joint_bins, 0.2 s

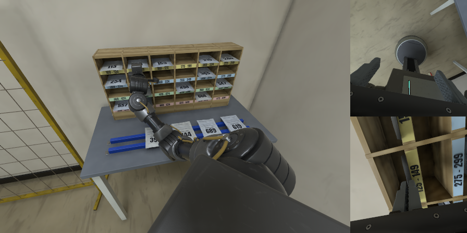R joints 40 21 1 92 42 -44 75, 690 -602 1115, 72 -70 0, 0 0 -100, 3. L joints 162 20 -100 114 -72 68 -170, 300 119 1289, 0 0 -100, 0 -100 0, 110. Torso joints 694. Base. Head -57 39. Camera 97 -72 1401, 43 -65 -63, -83 -55 0

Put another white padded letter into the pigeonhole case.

128 128 128 128 128 128 128 36 128 128 128 128 128 128 128 255 128 128 128 128 128 128
